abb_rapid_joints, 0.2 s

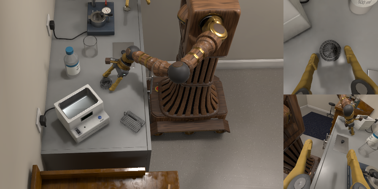R joints 148 19 11 119 53 -56 43, 379 -65 174, -13 89 -44, 99 13 -3, 100. L joints 111 55 53 114 52 63 93, 537 326 23, 56 20 -80, 34 -94 0, 76. Torso joints 335. Camera 495 1455 1615, -6 -55 -83, -100 6 4
T_ROB_R: MoveAbsJ [147.7,18.9,10.7,118.7,53.5,-55.7,42.8], vmax, fine, tool0;
T_ROB_R: g_MoveTo 100.0;
T_ROB_L: MoveAbsJ [111.1,55.1,52.8,114.1,51.7,62.6,92.6], vmax, fine, tool0;
T_ROB_L: g_MoveTo 76.2;
Set_torso [334.7];

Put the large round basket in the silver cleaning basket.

T_ROB_L: MoveAbsJ [110.8,55.1,52.8,113.7,51.9,62.1,92.5], vmax, fine, tool0;
